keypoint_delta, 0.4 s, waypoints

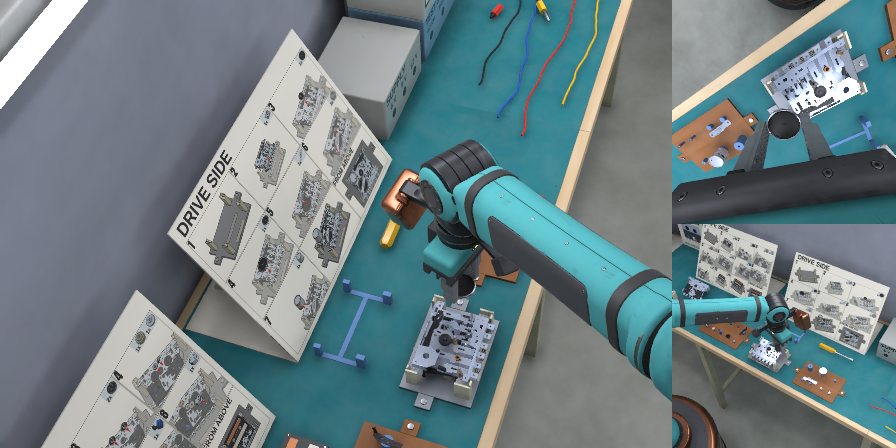R 61 1124 757, 0 100 1, -64 1 -77, 40. Camera 2014, -8 79 61, 99 10 0

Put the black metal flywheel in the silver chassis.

R488504419499501492500500505
